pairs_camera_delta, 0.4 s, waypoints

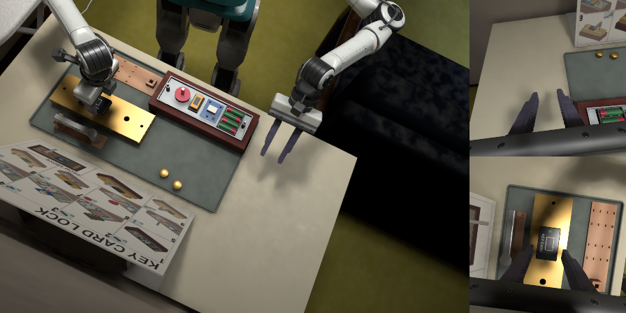R -383 -159 1009, -32 21 93, 42 -85 34, 62. L 105 -6 995, -34 73 59, -92 -40 -3, 41. Base. Camera 1044, 16 -30 -94

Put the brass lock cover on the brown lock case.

R: position x=-4 y=+8 z=+23 rotation rx=-0.1 ry=-0.3 rz=-0.3 | L: position x=+0 y=+0 z=+0 | base forward=+0 left=+0 turn_left=+0.0
